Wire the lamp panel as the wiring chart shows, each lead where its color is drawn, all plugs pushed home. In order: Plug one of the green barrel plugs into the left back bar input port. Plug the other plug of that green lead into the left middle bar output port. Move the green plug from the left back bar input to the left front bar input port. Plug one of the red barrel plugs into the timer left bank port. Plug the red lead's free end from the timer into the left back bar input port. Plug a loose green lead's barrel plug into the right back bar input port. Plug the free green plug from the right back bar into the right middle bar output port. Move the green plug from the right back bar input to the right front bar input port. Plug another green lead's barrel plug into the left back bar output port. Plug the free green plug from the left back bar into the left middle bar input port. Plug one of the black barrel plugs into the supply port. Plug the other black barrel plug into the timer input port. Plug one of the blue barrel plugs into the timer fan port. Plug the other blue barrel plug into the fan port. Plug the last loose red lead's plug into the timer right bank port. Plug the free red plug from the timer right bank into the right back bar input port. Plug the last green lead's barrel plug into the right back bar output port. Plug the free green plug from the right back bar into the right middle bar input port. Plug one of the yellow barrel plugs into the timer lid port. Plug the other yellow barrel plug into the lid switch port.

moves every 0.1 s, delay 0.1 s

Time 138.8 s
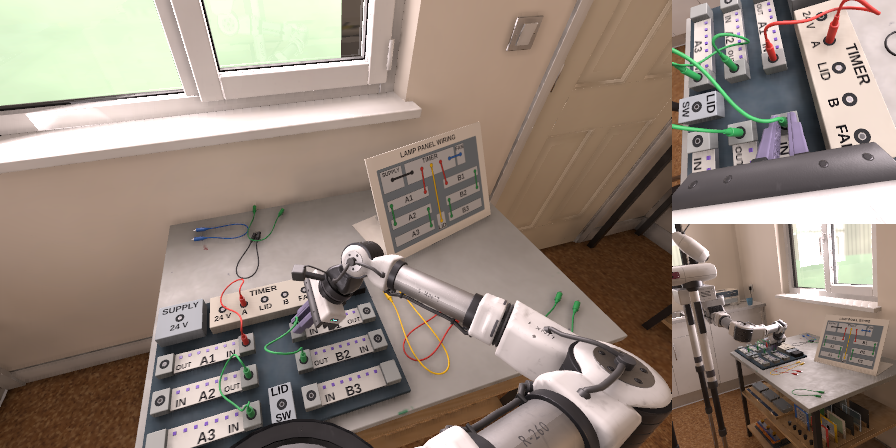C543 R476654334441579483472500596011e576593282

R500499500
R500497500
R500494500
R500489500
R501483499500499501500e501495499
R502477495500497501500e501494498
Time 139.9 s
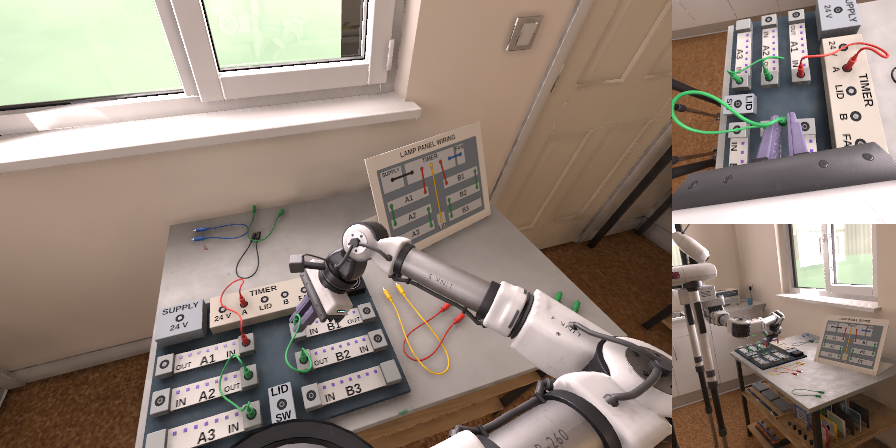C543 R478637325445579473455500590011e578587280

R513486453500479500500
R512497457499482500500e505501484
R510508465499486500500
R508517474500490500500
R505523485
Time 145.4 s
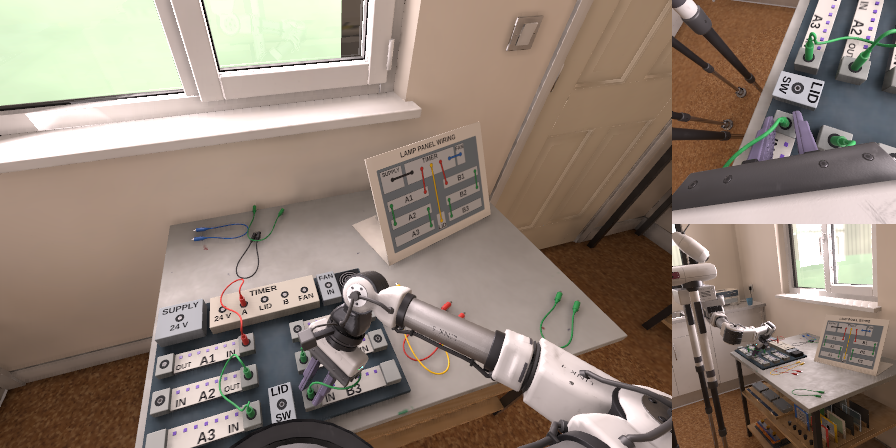C543 R486654300457579456428500569026e580592269

R506490506499500499500
R509481509
R511472511
R510462510
R508453508e504480496
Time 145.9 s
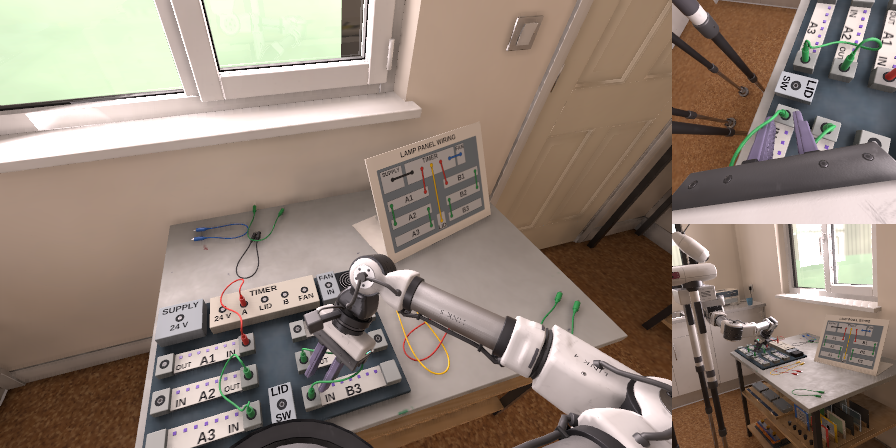C543 R490644304458579455428501569026e581588270

R505446505
R503441503
R501448501
R501460501
R500477501
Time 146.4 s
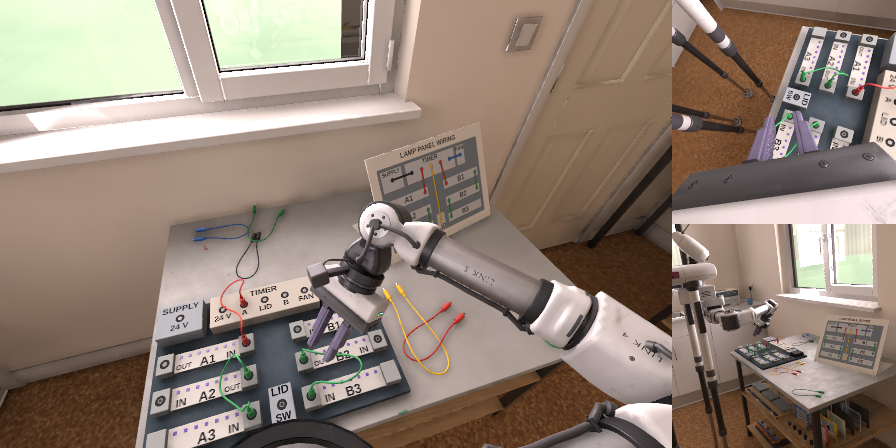C543 R492618306458579456428500569026e582575269

R500490500
hold
hold
hold
R498500501500500501500
R494499503501499503500
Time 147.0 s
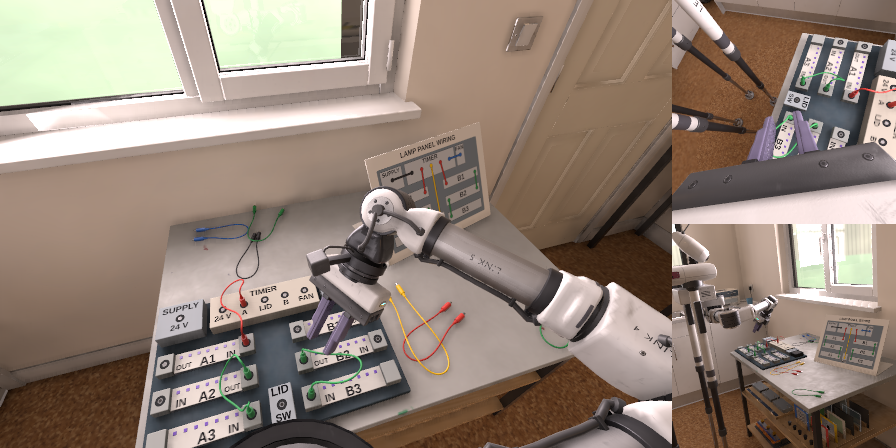C543 R492614306458579455428501569026e582572269

R488498506501498507500e500503505
R481497510502498511500e497500510
R475495515503498514500e496500514
R468492520504497518500e494501520
R462490525506497522500e493499522
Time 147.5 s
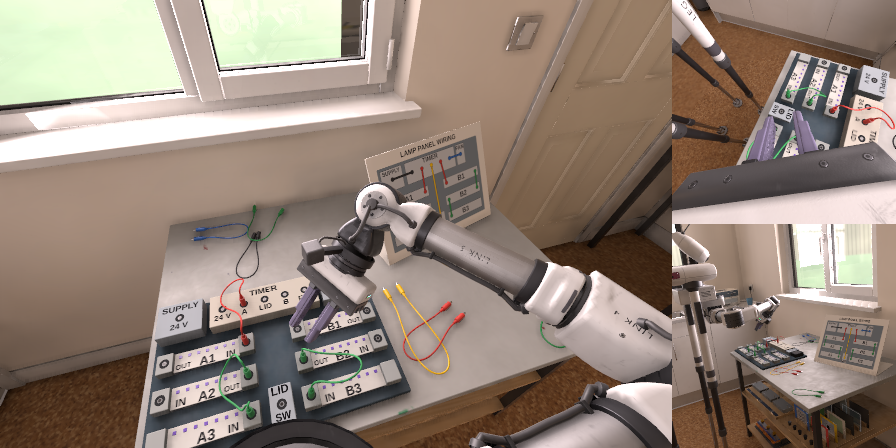C543 R483612311446572456427486566026e580572274

R457489531507499524500e492500524
R453487538509501525500e489500528
R450485545511503526500e487500531
R449485552514506526500e484500533
R449488559516510525500e481500534
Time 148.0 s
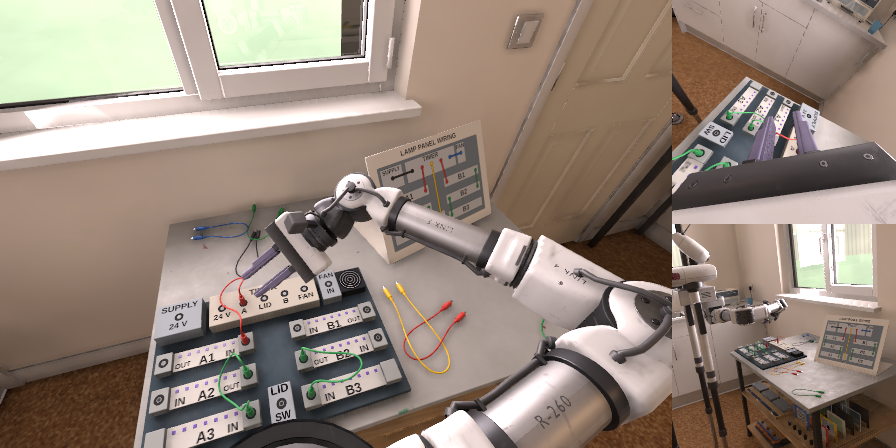C543 R459604330420549465441447561026e575571288

R451493566518514522500e478500535
R454498574520517518500e475501536
R458503580522520513500e474500535
R463512583523522507500e469500536
R470520585524524500500e468501534
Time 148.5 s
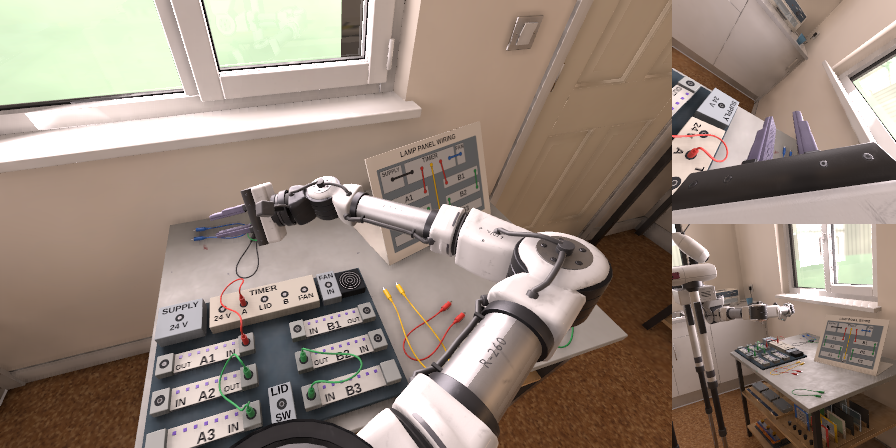C543 R435603366404526501477414546026e563572307

R478529584524526494500e464500533
R486534581524526487500e463499531
R495542575522525480500e462500529
R502542569521523475500e461499526
R509546560518522470500e459499524
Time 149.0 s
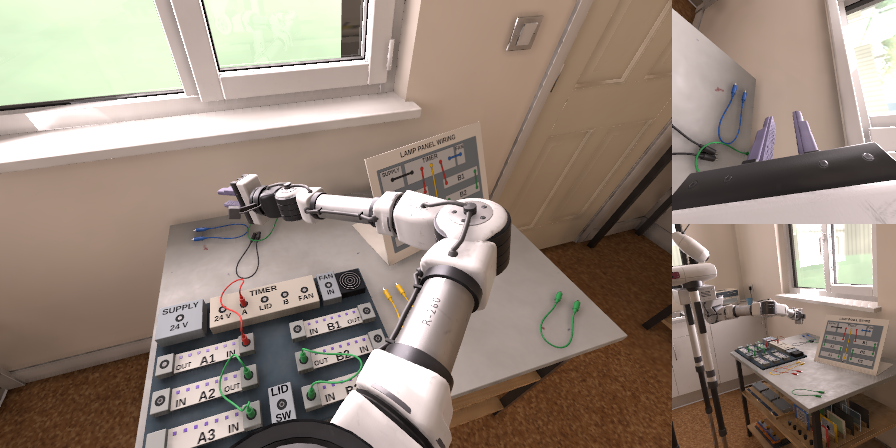C543 R427620406420533551472406518026e544572323

R515542551516519467500e458498522
R520540542513517464500e460498518
R523535533510515463500e460498516
R524530524507513464500e462498513
R524524517504511465500e463498511
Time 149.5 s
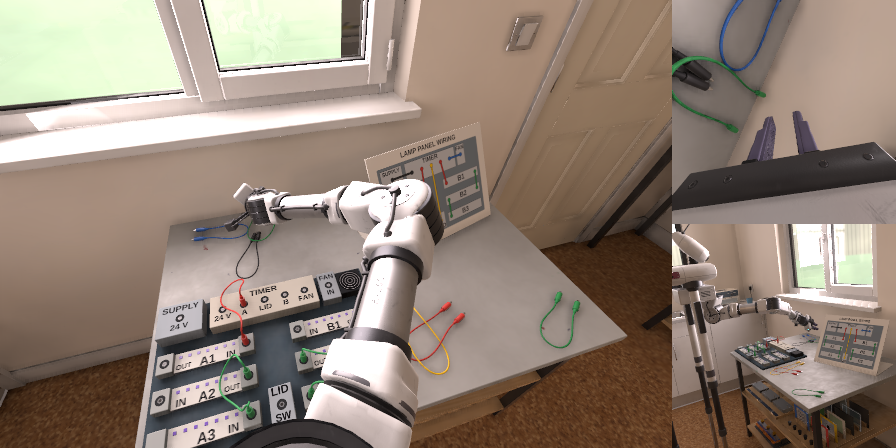C543 R435640429465551578426433511026e524572334

R524518511502509467500e466498509
R522513506500508469500e468498507
R519509503499507473500e472499505
R515506500498506477500e476502504
R513503499497504481500
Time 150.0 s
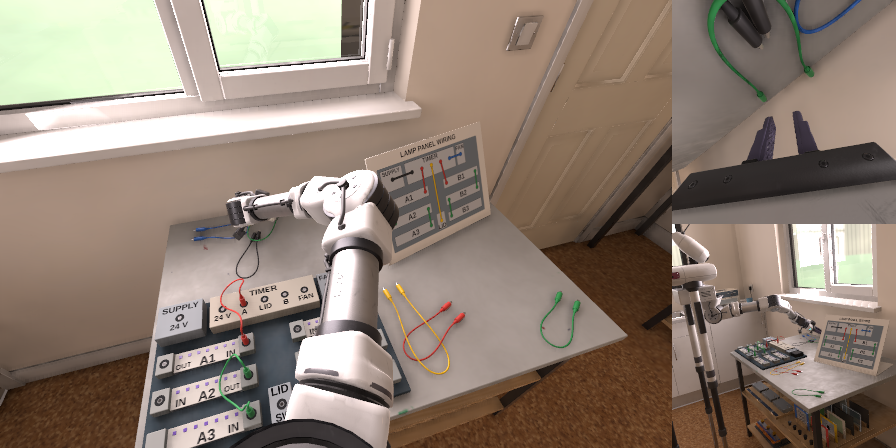C543 R446647433506557582405479522026e508571338

R510502498497503485500
R507500498498502489500
R503500498499502494500
hold
hold
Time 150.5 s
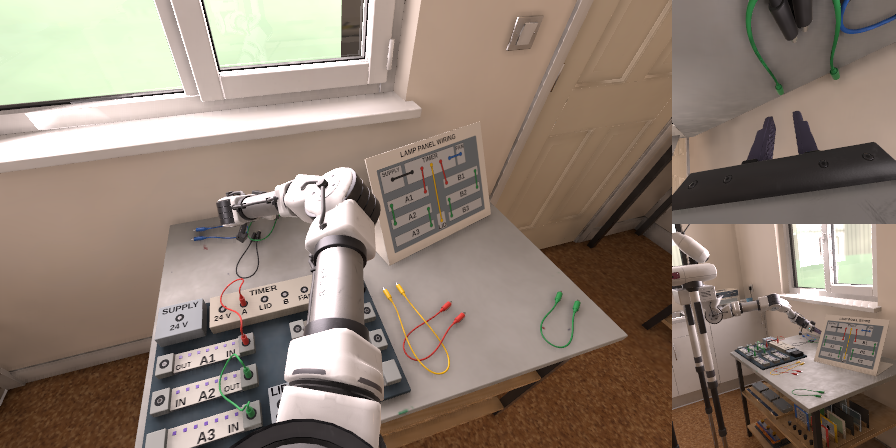C543 R450648432522557579404500527026e501570339

R501503504
R502506509500500499500
R504512512500501499500
R503516511
R503517508
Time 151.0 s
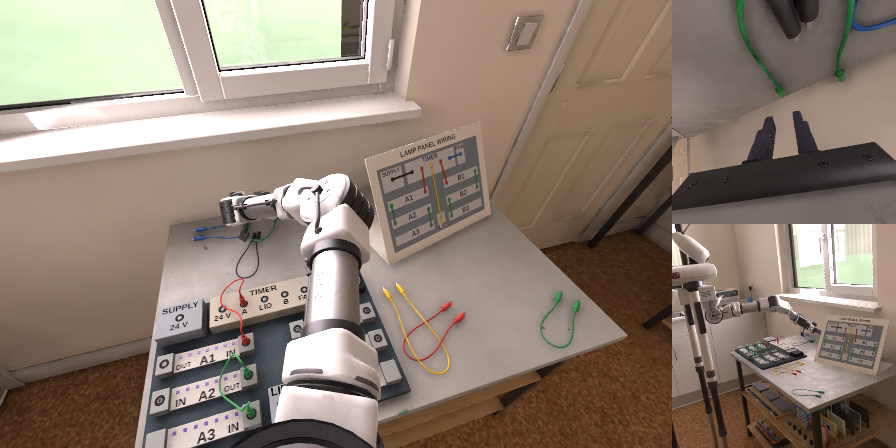C543 R451651436523557579404500528026e499573339

R501514504
R500508501
hold
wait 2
R501501501
R501503503500500501500
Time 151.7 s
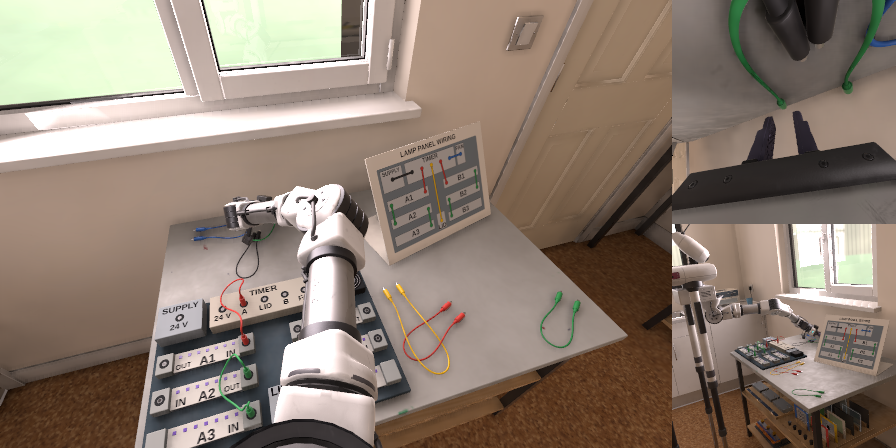C543 R451656437523557579404500528026e497578339

R501504504
R500504504
R501504504e500510500
R501504504e503512499
R502504504e502509499
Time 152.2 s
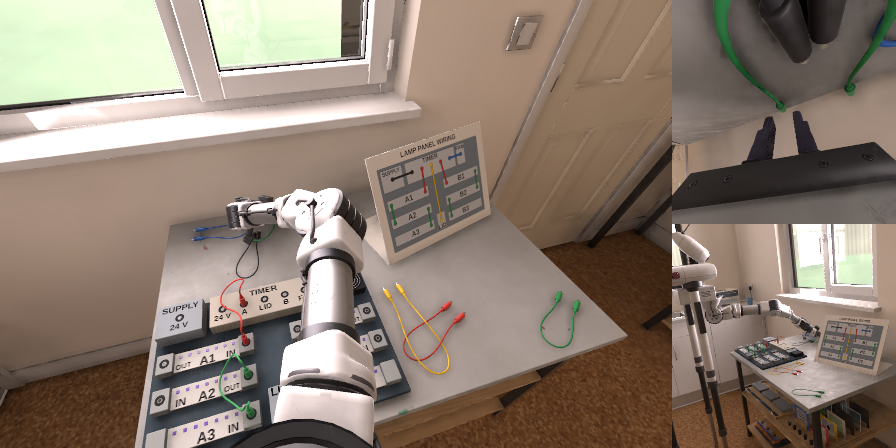C543 R451658439522557579404500528026e497581339

R501504504e500506499
R501504503
R501505502
R501506502
R500506502
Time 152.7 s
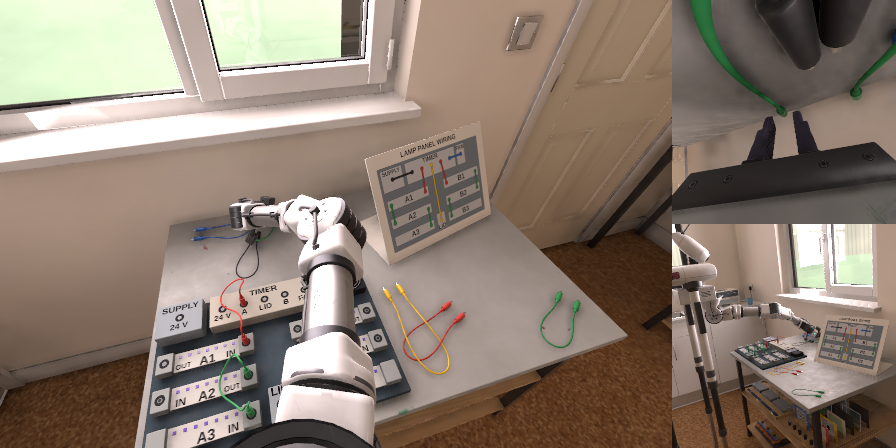C543 R452660441523557579404499528026e496585339

R500506501
R500506501
R500505500
R500500500
hold
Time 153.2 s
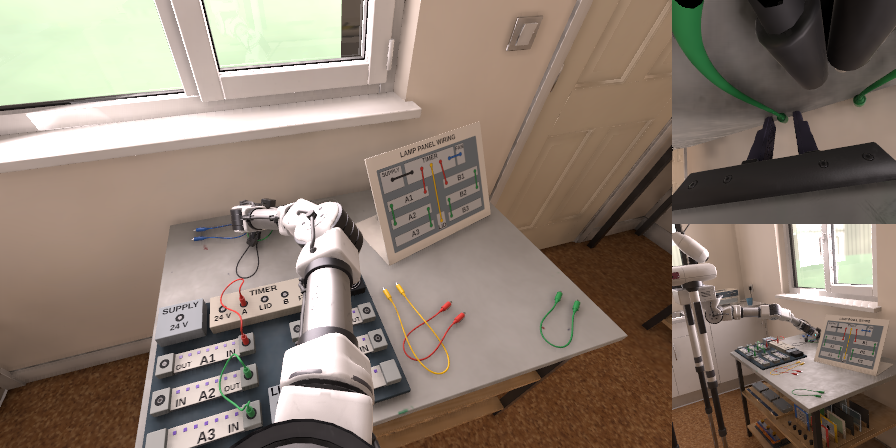C543 R452662442523557579404500528026e495587339

hold
hold
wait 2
R500500500499500500474
hold
hold
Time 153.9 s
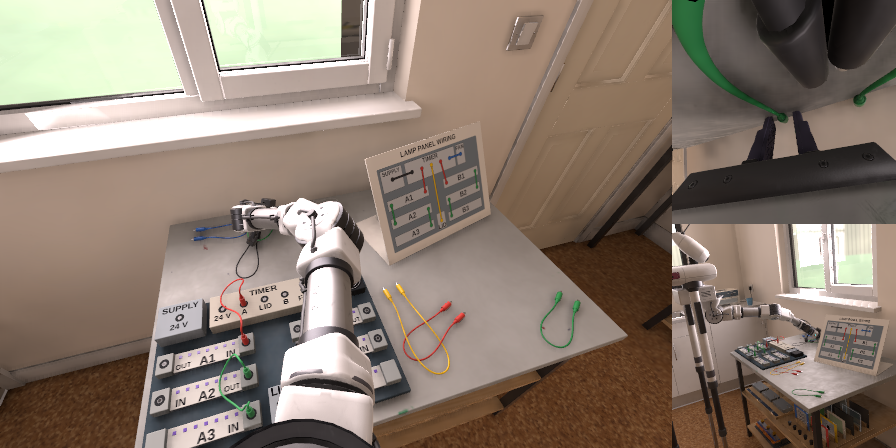C543 R452662441523558578404500528026e496586338

hold
hold
hold
hold
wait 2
R500497500
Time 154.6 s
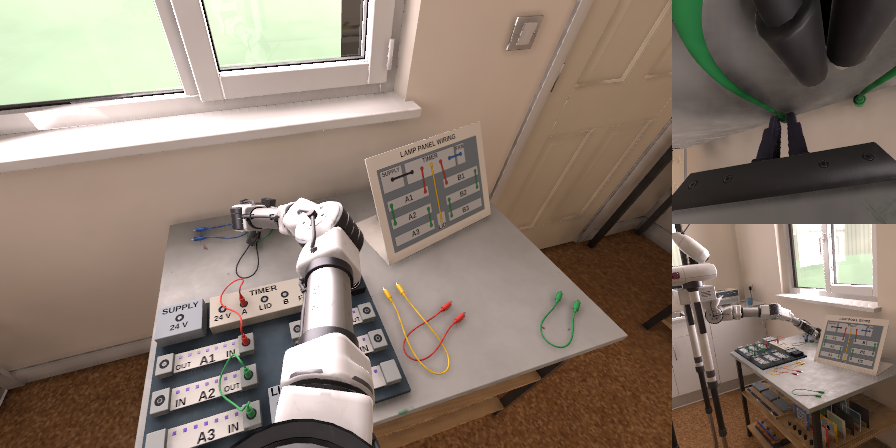C543 R452662441523558578404500528011e496586338

R500494499499501500500
R499489496497503501500
R497486494495504502500
R496483491492506503500
R496482488490508503500
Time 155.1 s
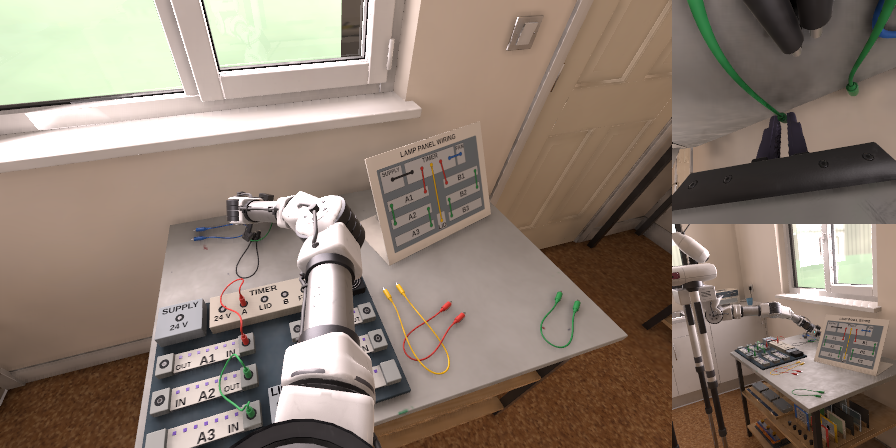C543 R451657440525562574405499532011e496583339

R494478485488511505500
R492475482486512506500
R490471479484514508500
R489468476482516510500
R486467472480518513500e488485499
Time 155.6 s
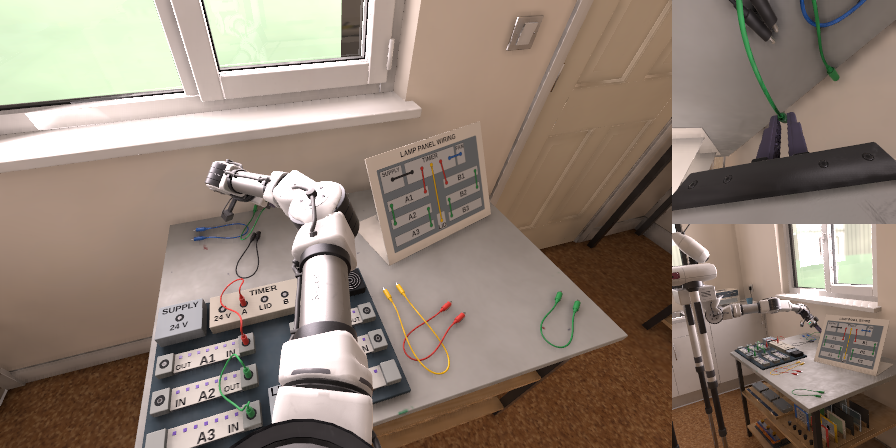C543 R448645430530581551414499551011e494577339

R485467470480519515500e489485499
R484466470481520517500e491488500
R483467471481520518500e495491498
R482465471483520519500e500490500
R482465471484520520500e509490499
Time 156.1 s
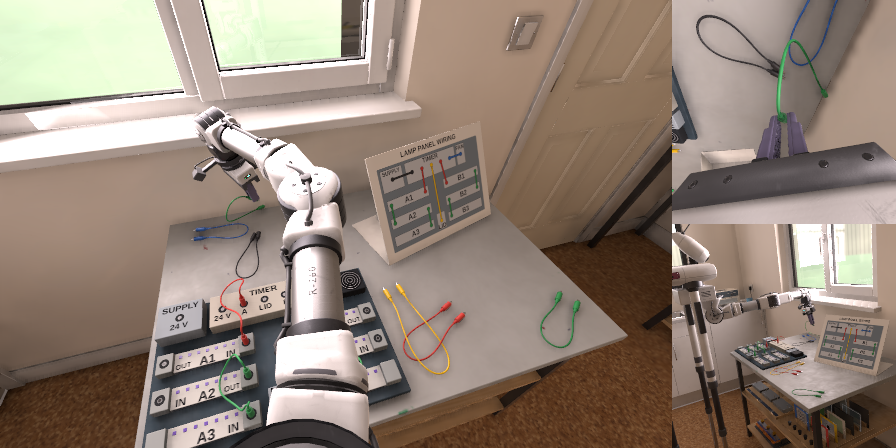C543 R440628415514598513436499577011e490570339

R482464472486520521500
R481464474487520522500
R481465475489520522500
R481467476492521522500
R481470478494522521500e541503495
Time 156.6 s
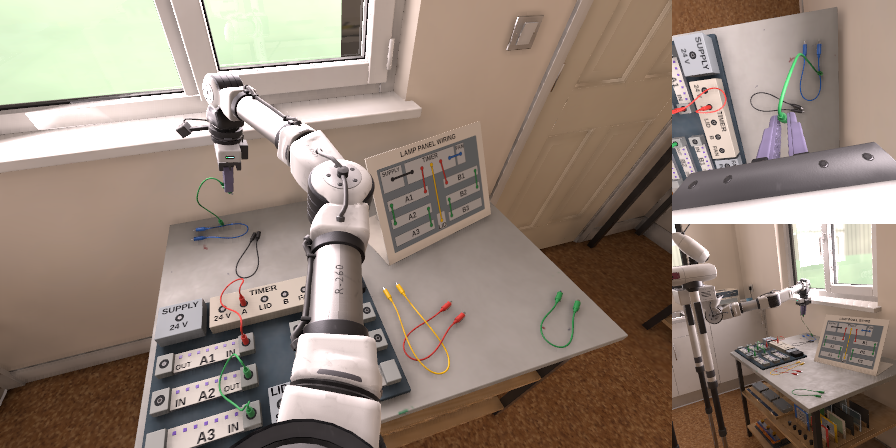C543 R430609402477597492466500594011e499567338

R482473481496523519500
R483476483497525516500
R483480484499526514500
R484483485500527511500
R485487487501528509500e524491491
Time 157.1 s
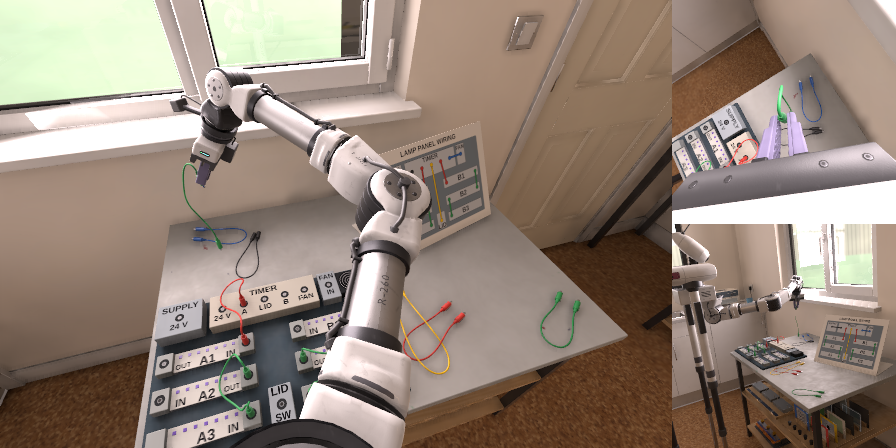C543 R421597392449586505509500600011e518568335

R487491488501529506500e517483492
R488495489501530504500e510478493
R488497490501531502500e499474496
R489500490500531500500e491471497
R490504490500531500500e484473499
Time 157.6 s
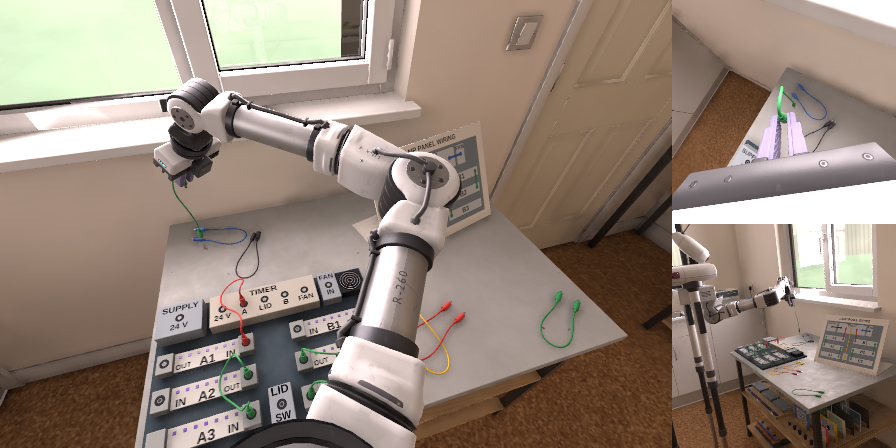C543 R414593386453582534558500581011e525560332

R492509491500531500500e480479501
R492515491500530500500e475483503
R493520491499529500500e472488504
R494522492500527500500e471493505
R495521493500524500500e472498505
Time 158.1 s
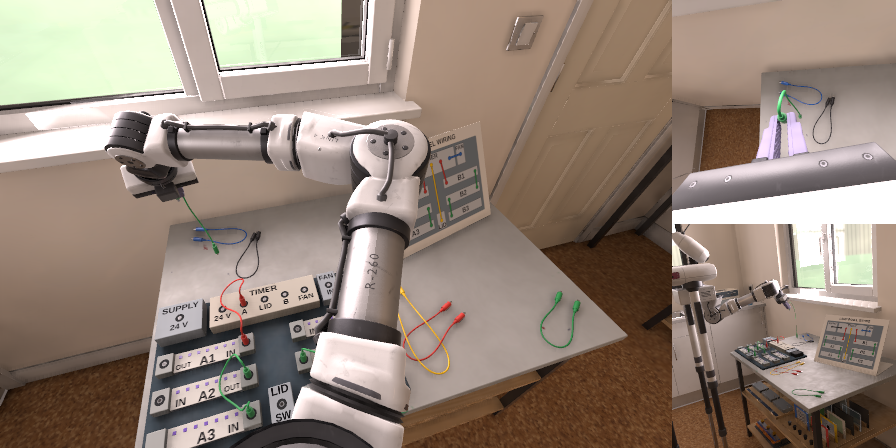C543 R410600382477582552591500541011e514549332

R496521494500521500500e474502505
R498522493500518500500e478506505
R498524488500514500500e483506504
R499526481500511500500
R500525472500508500500
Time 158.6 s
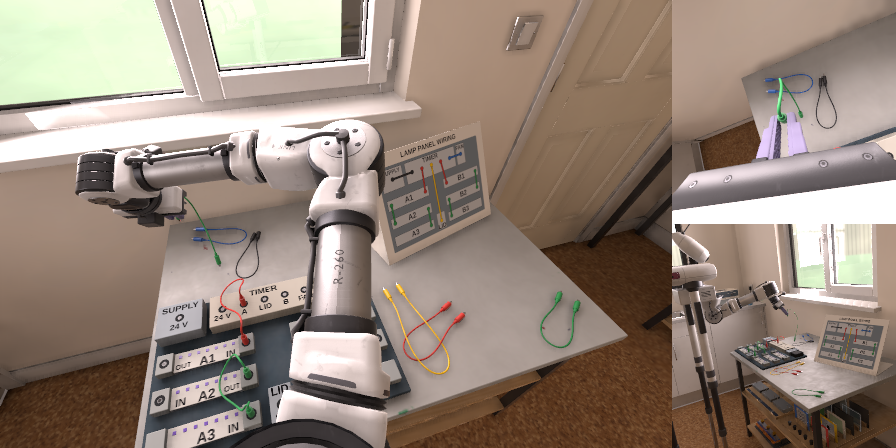C543 R409611378494582557599500511011e502551335

R500523464500506500500
R501520456e492502501
R501517450e493501501
R501516446499500500500e490501501
R501518446e487505502
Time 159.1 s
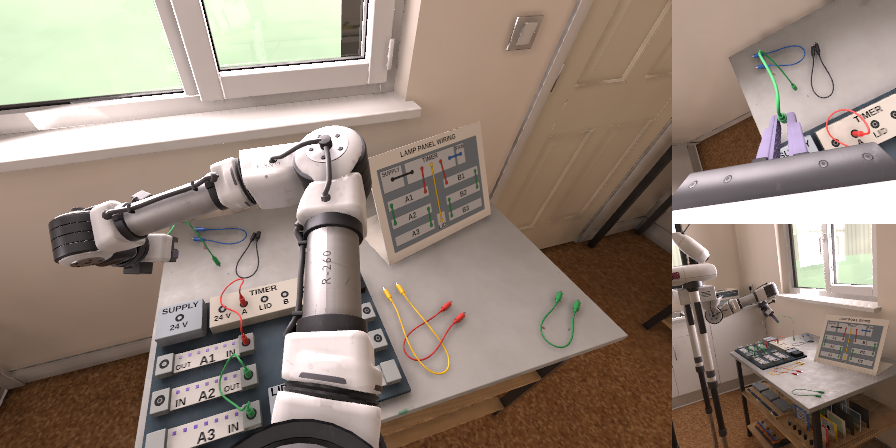C543 R409622356498582558600500502011e498553336

R501519448e483507502
R500520448e478509502
R500521451e474511501
R501523454e473514501
R501525460e475515501
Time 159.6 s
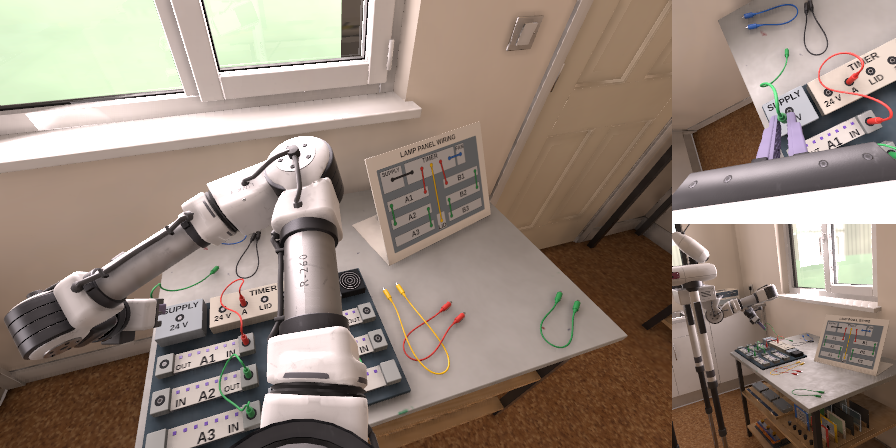C543 R410633330499582557600500502011e488557337

R501524466
R500522474
R501518482
R500514489
R500510494
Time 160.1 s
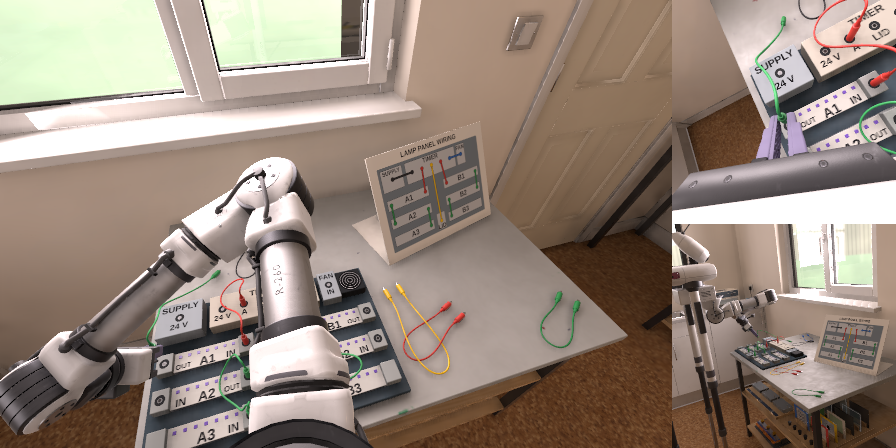C543 R410644315499582557600500502011e477565337

R500505497
hold
R500500500
hold
hold
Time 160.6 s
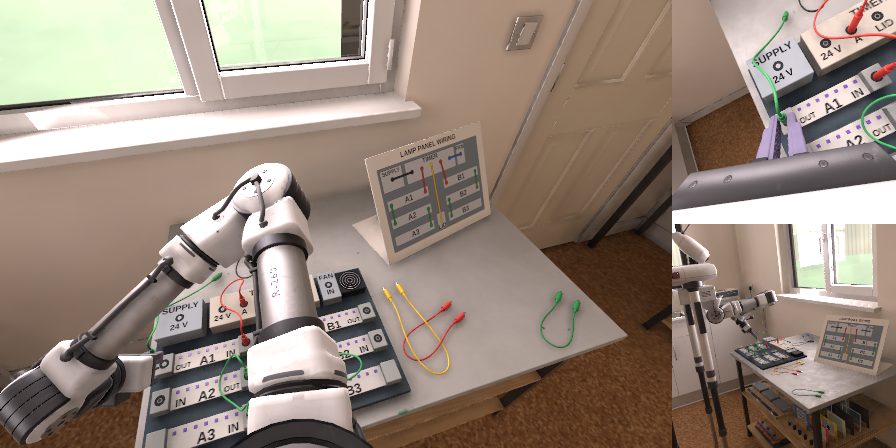C543 R410646314499582557600500502011e475567337

R500503500
R501507500
R501508500e497503499
R500507499e496500499
R500506499e498500500
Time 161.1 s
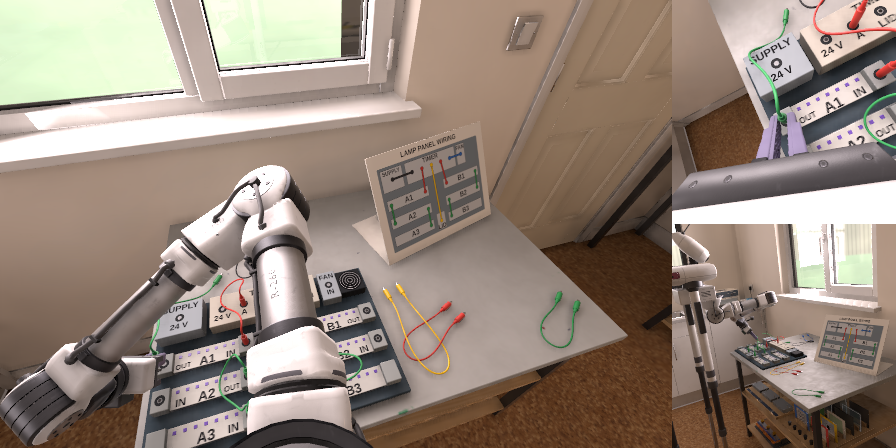C543 R410648314499582557600500502011e475568337

R500506499e499505500
R500507500e499505500
R500507500
R500508500
R500510499
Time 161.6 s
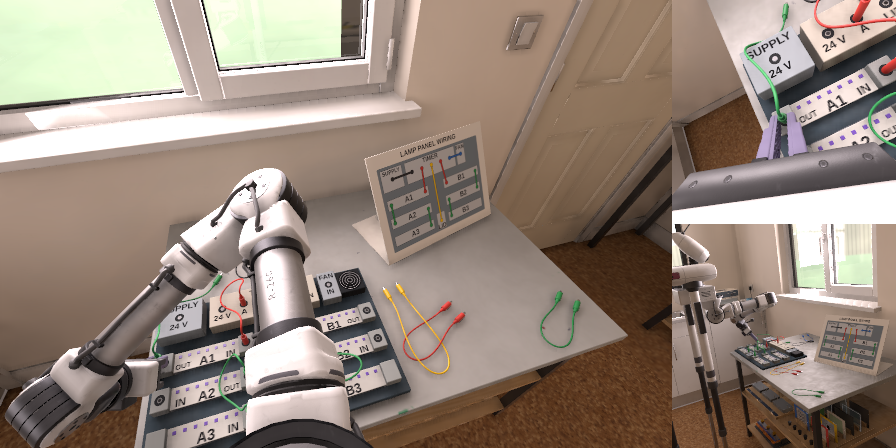C543 R410651314499582558600500502011e474570337

R500511500
R500512500
hold
R500508500
hold
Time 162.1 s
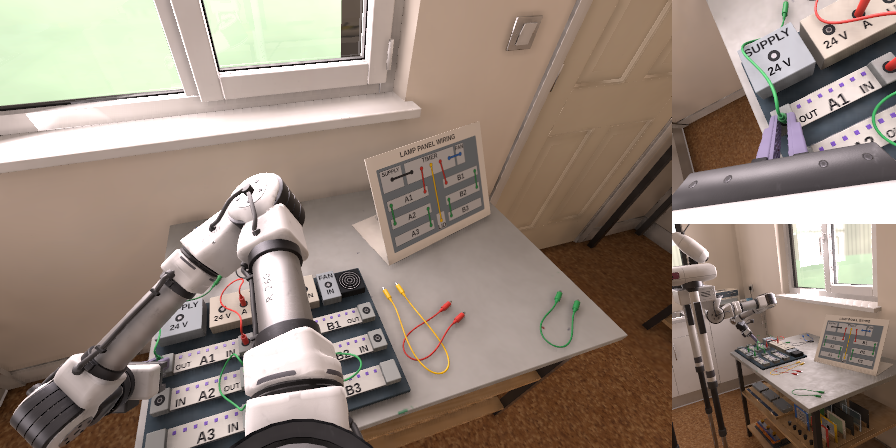C543 R410653314499581559600500502011e473571337

hold
R500505500
R500502500
R500500500
R500499500
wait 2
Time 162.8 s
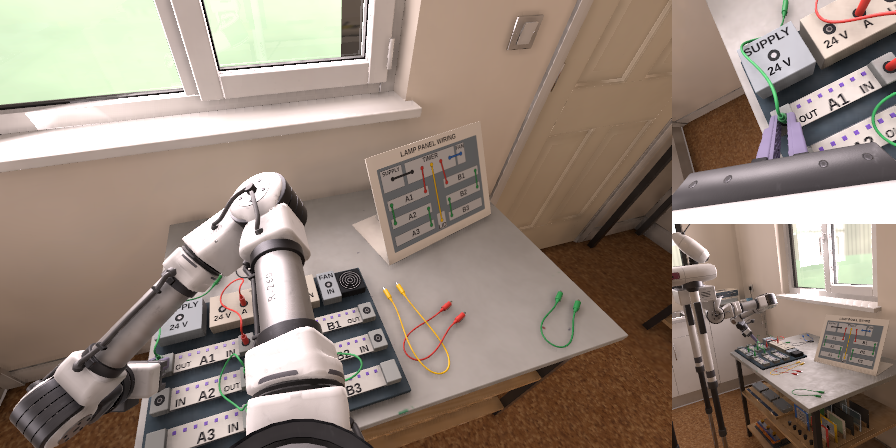C543 R410653314499582557600500502011e474571337

hold
R500499499500500500515
hold
hold
hold
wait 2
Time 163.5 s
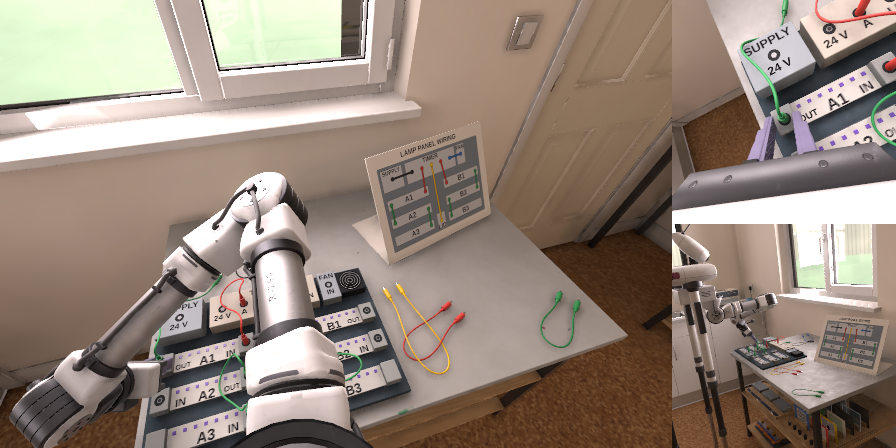C543 R410653314499582557600500502026e474571337

R500499499
R500495497
R500491494e497493499
R500487492
R500479490
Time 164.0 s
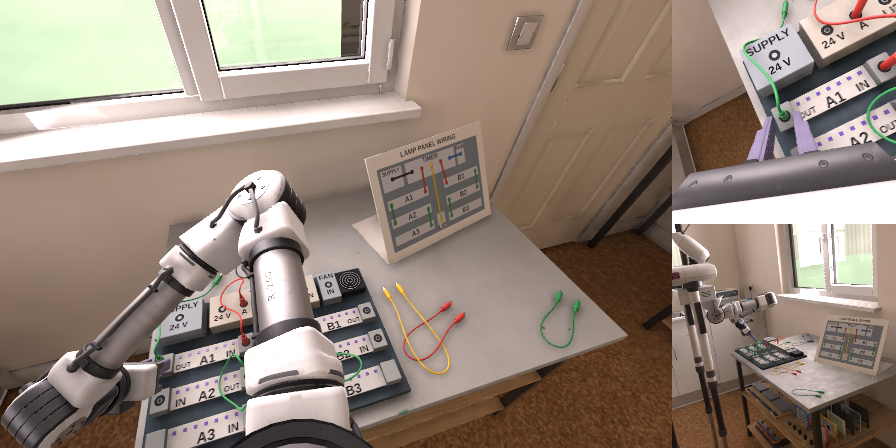C543 R410650312499582557600500502026e473570336

R500471490
R501467491e501482498
R501468494e502481498
R500472496e502484498
R500477498e502482497
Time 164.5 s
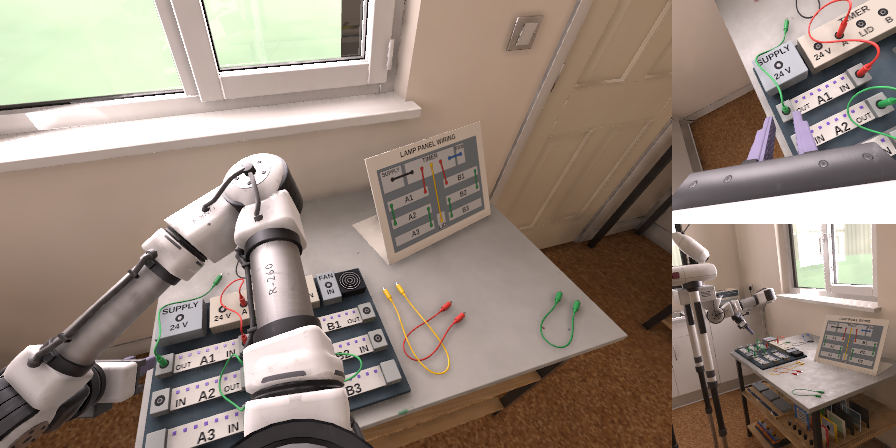C543 R410635308498582557600500502026e473563336

R500485500e501482496
R500492500e500488497
hold
hold
hold
B498498500
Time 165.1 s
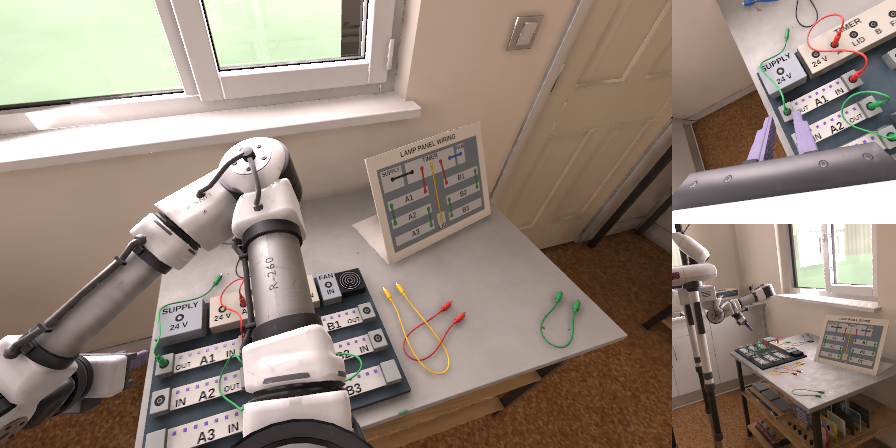C543 R411630307499582557600500502026e474556334

B492491500
R500500500 B484481500
B477472500
B472466500
B471465500
